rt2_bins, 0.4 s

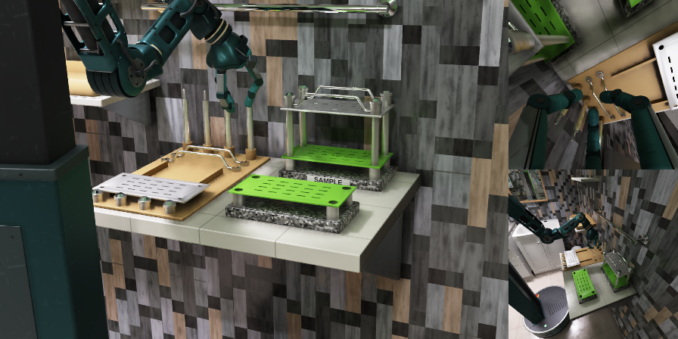R 537 -201 174, 19 -5 -98, -24 97 -10, 29, tips 0 -28 152, 18 10 151, -18 10 151. Base. Camera -945 -521 525, 93 18 -32, 18 -98 -3

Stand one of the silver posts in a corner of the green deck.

0 171 126 132 125 121 128 204 128 128 127 126 126 128 129 126 127 128 128 128
